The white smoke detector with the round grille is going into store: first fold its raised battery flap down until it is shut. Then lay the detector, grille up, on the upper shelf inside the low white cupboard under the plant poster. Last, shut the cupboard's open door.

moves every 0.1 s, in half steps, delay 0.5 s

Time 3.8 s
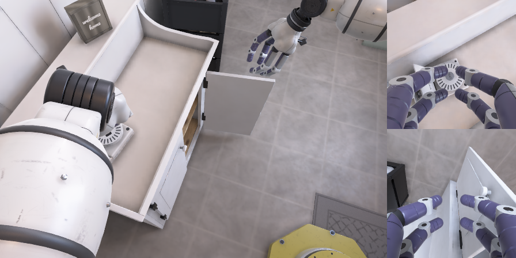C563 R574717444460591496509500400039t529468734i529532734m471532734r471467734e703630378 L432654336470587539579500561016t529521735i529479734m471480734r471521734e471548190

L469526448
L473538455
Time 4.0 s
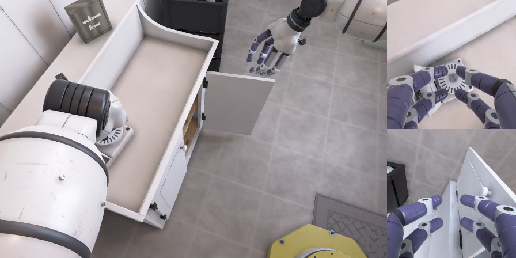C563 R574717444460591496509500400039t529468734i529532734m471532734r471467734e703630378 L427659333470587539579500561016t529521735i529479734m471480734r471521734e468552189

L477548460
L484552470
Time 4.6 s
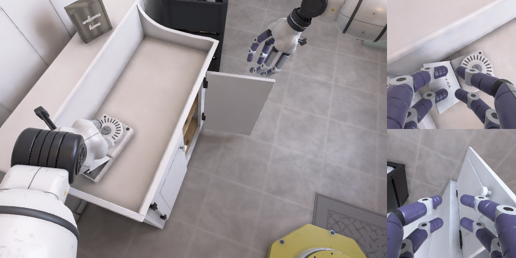C563 R574717444459591497509500400039t529468734i529532734m471532734r471467734e704630378 L418666318470587540579499561016t529521735i529479734m471480734r471521734e464559174

L501514497500500500500
Lm500499501
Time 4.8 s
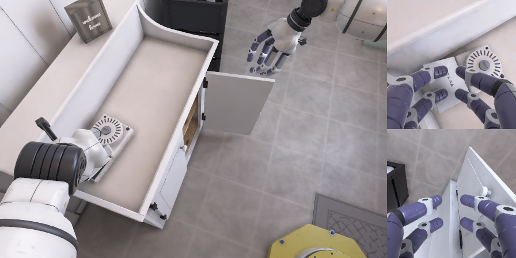C563 R574717444459591496509500400039t529468734i529532734m471532734r471467734e704630378 L417673315470587540579499561016t529521735i529479734m471480734r471521734e462563171

hold
Lt500501500i500499500m500497501r500502501
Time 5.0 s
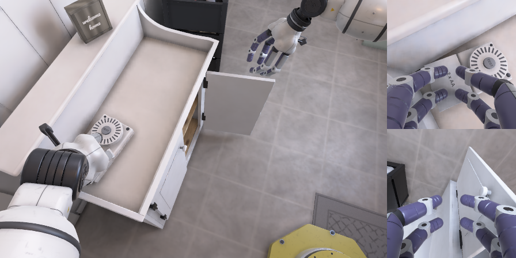C563 R574717444460591496509500400039t529468734i529532734m471532734r471467734e703630378 L416676315470587540579500561016t529521735i529479734m471480734r471520734e461564172

L504506502503502501500t500513500i500487500m500483501r500516501
L507492508509506504500t500525500i500475501m500467501r500532501
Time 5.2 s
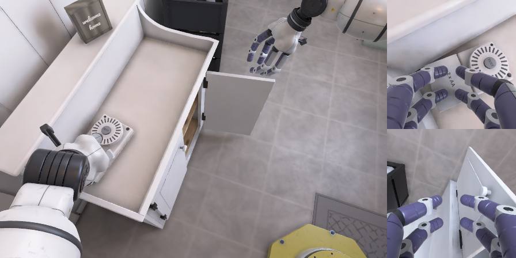C563 R574717444459591496509500400039t529468734i529532734m471532734r471467734e703630378 L416676315470587540579500561016t529521735i529479734m471480734r471520734e461564172

L508476514513510506500t500531500i500466500m500451499r500548499
L510462517516514507500t500536500i500462500m500447497r500545498
L511464519516514507500t500529499i500469499m500471499r500527499
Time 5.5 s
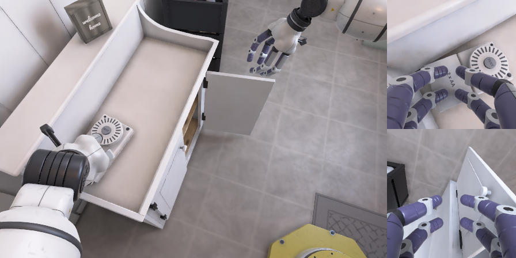C563 R574717444459591496509500400039t529468734i529532734m471532734r471467734e703630378 L416676315470586540579500561016t529521735i529479734m471480734r471520734e461564172

L508478518516512507500m500491500r500510500
L509490520517510506500m500504502
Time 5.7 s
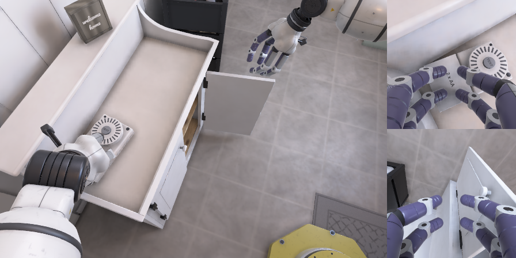C563 R574717444460591496509500400039t529468734i529532734m471532734r471467734e703630378 L417676315470586541580499560030t529528735i529473734m471474734r471527734e461564171

L508496521517510506500t500502500m500505501r500499501
L509498523516512507500
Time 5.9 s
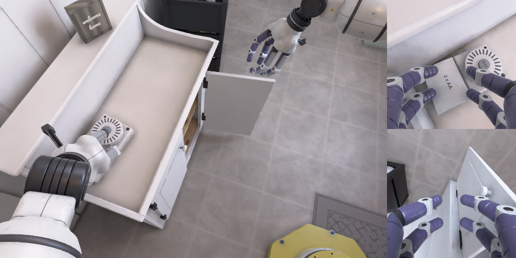C563 R574717444459591496509500400039t529468734i529532734m471532734r471467734e703630378 L418673317469583547583499556073t529550735i529451735m471442734r471557735e461565168

L509500523516512507500
L509500523517510506500
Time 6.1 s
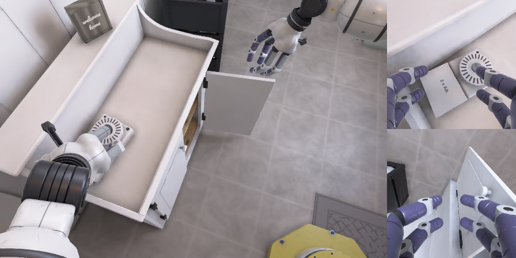C563 R574717444459591496509500400039t529468734i529532734m471532734r471467734e704630378 L419669320469578555586498551117t529572734i529429735m471421733r471575734e460568162

L508500521516510504500
L509500523515512505500
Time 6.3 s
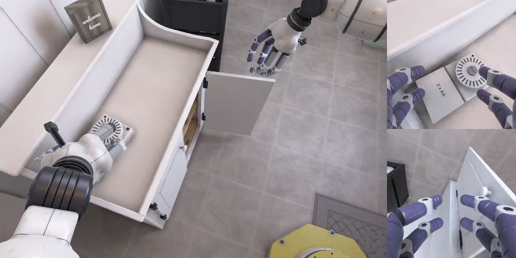C563 R574717444459591496509500400039t529468734i529532734m471532734r471467734e704630378 L420668322470575559587497549121t529573734i529427734m471424734r471575734e460569161

L509500523517512506500
L506502522517510506500
